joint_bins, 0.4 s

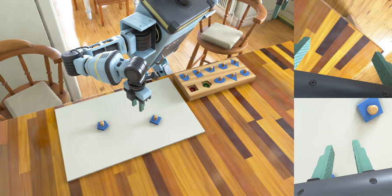R joints 119 107 -74 128 -79 104 -68, 282 -495 93, 0 1 -100, 100 -1 0, 33. L joints 154 62 -97 93 109 -113 34, 463 400 245, 0 0 -100, 0 100 0, 110. Torso joints 394. Base. Camera 748 -935 853, -46 49 -74, 73 68 0

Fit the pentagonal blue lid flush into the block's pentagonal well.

99 167 140 95 124 114 75 77 129 128 128 128 128 127 128 255 127 128 128 128
